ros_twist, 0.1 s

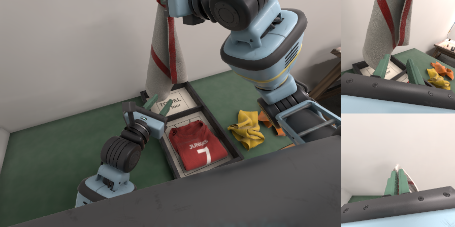R 552 -125 1277, 92 29 -25, 30 -95 0, 5. L 465 -81 1027, 76 -64 -10, -65 -76 -1, 41. Base. Head -15 52. Camera 130 -19 1398, 59 -16 -79, -26 -97 0

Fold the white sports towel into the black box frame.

right_twist: {linear: {x: 0.000, y: 0.000, z: 0.000}, angular: {x: 0.00, y: 0.00, z: 0.00}}
right_gripper: {position: 0.004}
left_twist: {linear: {x: 0.000, y: 0.000, z: 0.000}, angular: {x: 0.00, y: 0.00, z: 0.00}}
left_gripper: {position: 0.041}
cmd_vel: {linear: {x: 0.000, y: 0.000}, angular: {z: 0.00}}
head: {pan: 0.00, tilt: 0.00}
